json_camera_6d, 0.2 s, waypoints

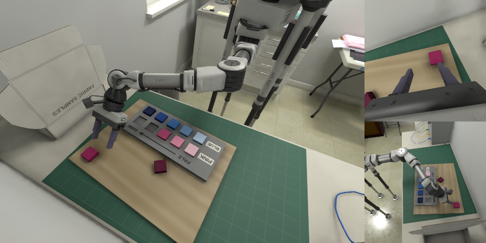R -285 67 588, -37 91 20, -86 -41 30, 64. Base. Camera 587, 6 -64 -76
{"arm": {"position": [-0.285, 0.067, 0.588], "rotation": [-0.355, 0.059, -0.933, -0.859, -0.415, 0.300], "gripper": 0.064}, "base": [0.000, 0.000, 0.000]}

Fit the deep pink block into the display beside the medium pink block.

{"arm": {"position": [-0.326, 0.080, 0.581], "rotation": [-0.343, 0.046, -0.938, -0.861, -0.416, 0.294], "gripper": 0.064}, "base": [0.000, 0.000, 0.000]}
